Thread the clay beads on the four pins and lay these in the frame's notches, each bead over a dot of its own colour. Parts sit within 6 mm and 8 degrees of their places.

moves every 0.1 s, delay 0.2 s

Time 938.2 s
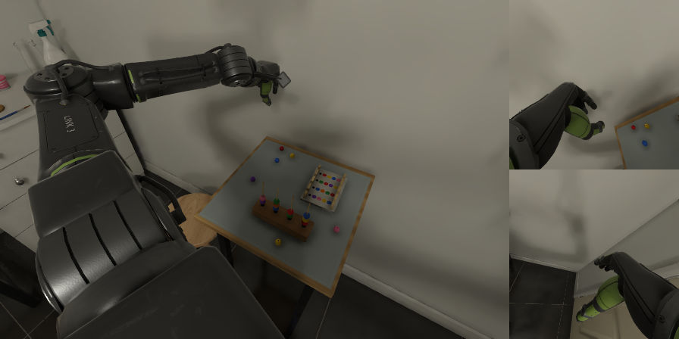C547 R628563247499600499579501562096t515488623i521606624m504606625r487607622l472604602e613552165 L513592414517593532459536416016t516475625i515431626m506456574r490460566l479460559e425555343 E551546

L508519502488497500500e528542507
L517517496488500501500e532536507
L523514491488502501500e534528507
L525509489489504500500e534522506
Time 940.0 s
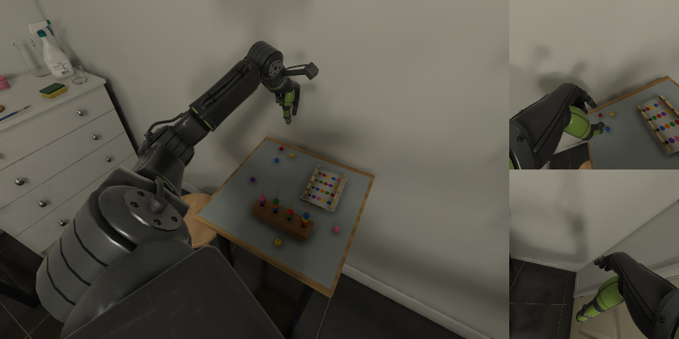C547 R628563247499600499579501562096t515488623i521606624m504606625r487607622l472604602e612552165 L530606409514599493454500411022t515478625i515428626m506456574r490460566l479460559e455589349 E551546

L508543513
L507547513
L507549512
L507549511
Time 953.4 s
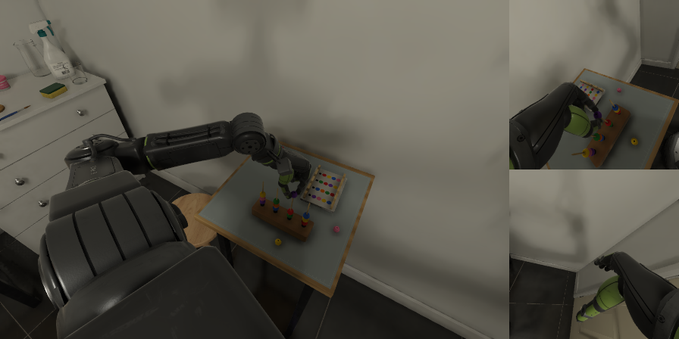C547 R628563247499600499579501562096t515488623i521606624m504606625r487607622l472604602e612552166 L526625351507599486411500454006t515468624i516441625m507455563r490458556l478458551e426588336 E551546

L500524499
L500521499
L499516499
L499508499
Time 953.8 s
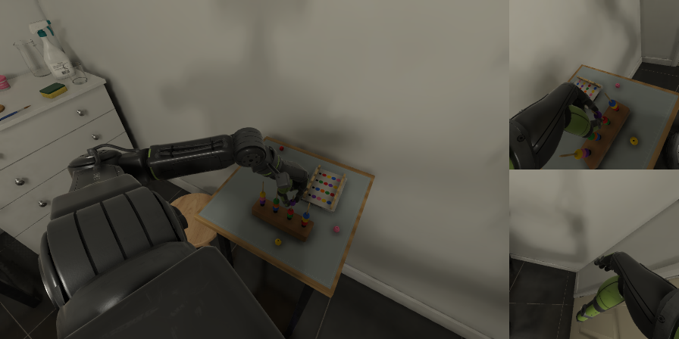C547 R628563247499600499579501562096t515488623i521606624m504606625r487607622l472604602e613552166 L527635351507599486411500453006t515468624i516441625m507455563r490457556l478458551e426593333 E551546

hold
hold
hold
Li501509498
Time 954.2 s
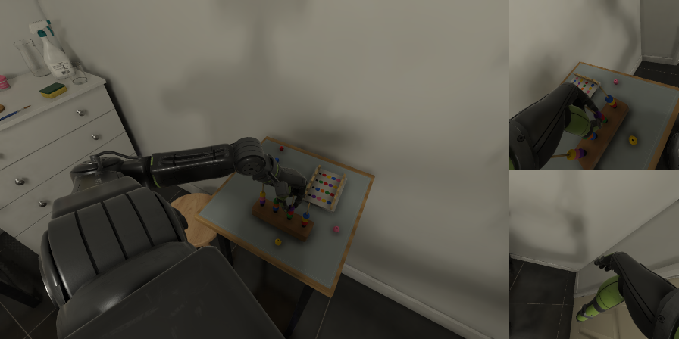C547 R628563247499600499579501562096t515488623i521606624m504606625r487607622l472604602e613552166 L526639351507599486411500454006t515468624i516441625m507455563r489457556l478458551e426594333 E551546

Lt501495499i501504499
L500496499t500501500i500500499
L500488499t500503500i500498499
L499479500t500505500i500496500
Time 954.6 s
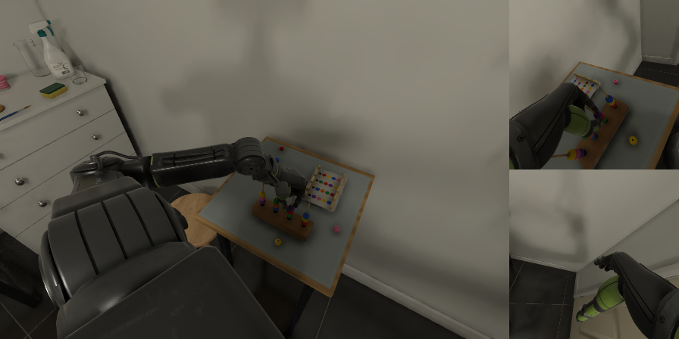C547 R628563247499600499579501562096t515488623i521606624m504606625r487607622l472604602e613552166 L526639351507599486411500453006t515468624i516440626m507455563r489457556l478458551e426593333 E551546

L499469500t500512500i500487500m500501503r500501502l500501502
L500462502i500487500m500502504r501503504l500501503
L499466511500498500500t500507500m500502507r500502506l501502505
L498476522500496500500i499497500m500501507r500501504l501501503
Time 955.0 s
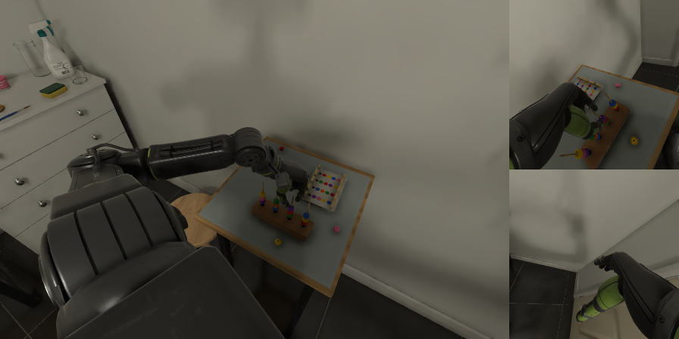C547 R628563247499600499579501562096t515488623i521606624m504606625r487607622l472604602e613552166 L527628351507599487412500453019t515477624i516431625m507456564r490458557l478458552e426587336 E551546

L497489534499495500500m499500506l501502504
L496498544500493500500m499499504r500500502
L495506548500492500500l501501503
L495512548500491500500r500500502
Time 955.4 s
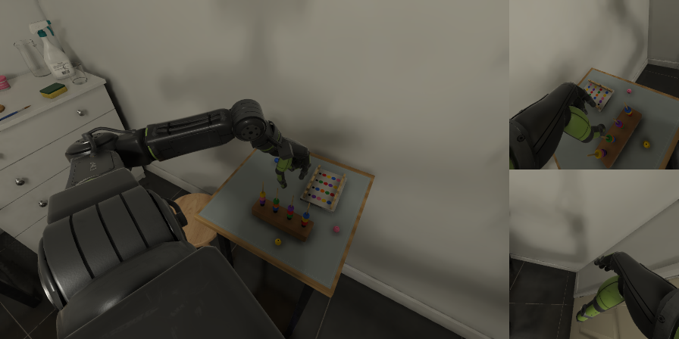C547 R628563247499600499579501562096t515488623i521606624m504606625r487607622l472604602e613552166 L526620363508599486415500448025t515481624i515426625m506457572r490460562l479461557e428584340 E551546

L496516547501491500500r500500502
L496519545501491500500r500500502
L496522544501490500500
L496524544501490500500
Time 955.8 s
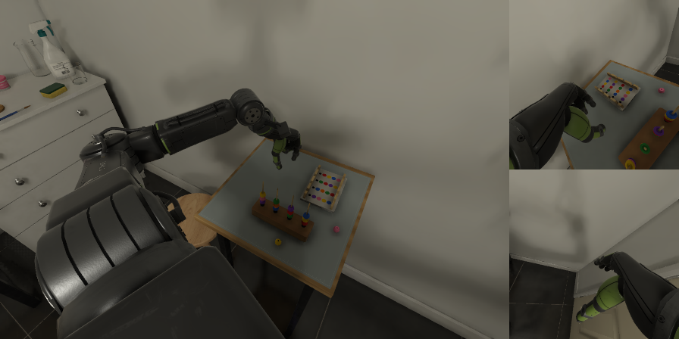C547 R628563247499600499579501562096t515488623i521606624m504606625r487607622l472604602e613552166 L524626384510599487422499437026t515481624i515425625m506456574r490460565l479461559e434588341 E551546

L496526542501491500500
L497528540501491500500
L497530537501491500500
L497532532502493500500
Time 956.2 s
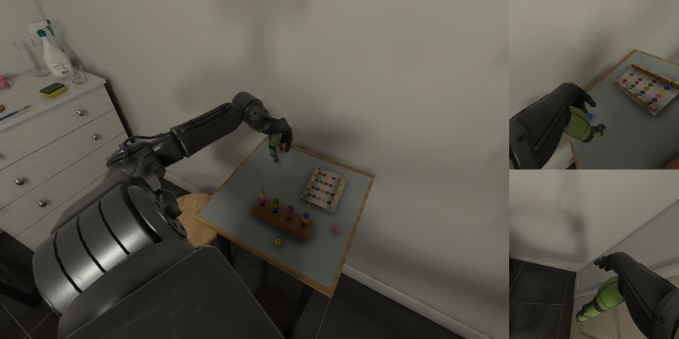C547 R628563247499600499579501562096t515488623i521606624m504606625r487607622l472604602e612552165 L523638403511599488432499427026t515481624i515425625m506456574r490460566l479461559e445595342 E551546

L498529522502495500500
L499523512501497500500
L499513504
L499503500
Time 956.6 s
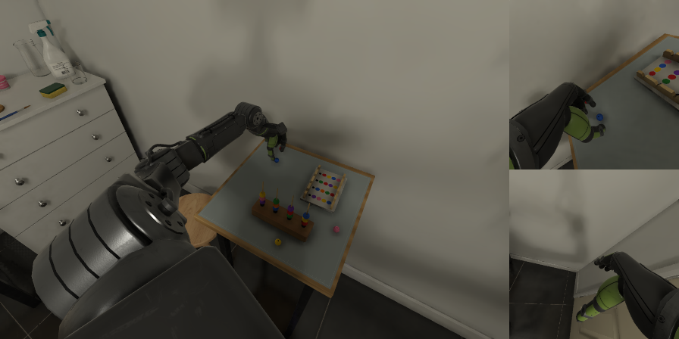C547 R628563247499600499579501562096t515488623i521606624m504606625r487607622l472604602e612552165 L522649415512599490438500421026t515481624i515425625m506456574r490460566l479461559e453599343 E551546

hold
hold
L500504500t500494500i500505500
L500510501t500488500i500511500
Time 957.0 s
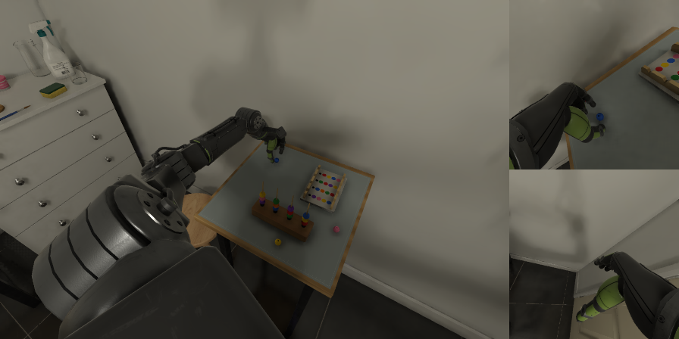C547 R628563247499600499579501562096t515488623i521606624m504606625r487607622l472604602e612552165 L522653417513599490439500421026t515481624i515425625m506456574r490460566l479461559e455600343 E551546

L501510500t500489500i501511500
L500508500t500496500i501506500
Lt500497499i500504499r500500499
Lt500498500i500503500r500500501
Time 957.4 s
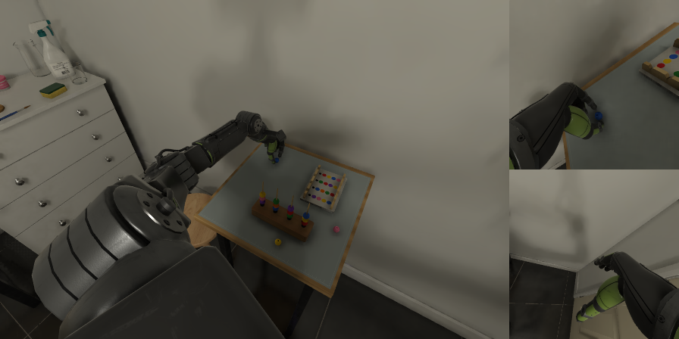C547 R628563247499600499579501562096t515488623i521606624m504606625r487607622l472604602e612552165 L523657417512599490439500421010t515471624i516435625m506456574r490460566l479461559e457601342 E551546

hold
Lt500498501i500502501r500500501
Lt500498500i500502500
Lt500493498i500507498m500500499r500500498l500499499
